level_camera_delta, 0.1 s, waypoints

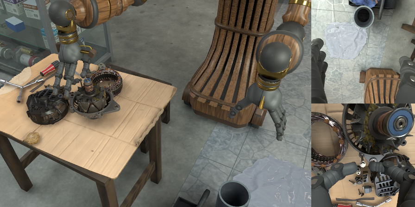R -269 638 816, 7 99 -10, -41 -6 -91, 17, tips 0 -18 129, 23 103 129, 0 16 131, -23 102 129. L 288 665 631, 0 100 0, -88 0 48, 126, tips 0 76 145, 23 -74 147, 0 -74 147, -23 -74 147. Camera 1242, -1 68 74, 100 2 0

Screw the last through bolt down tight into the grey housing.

R500500500500496500500t500500500i500500500m500500500r500500500 L500500500
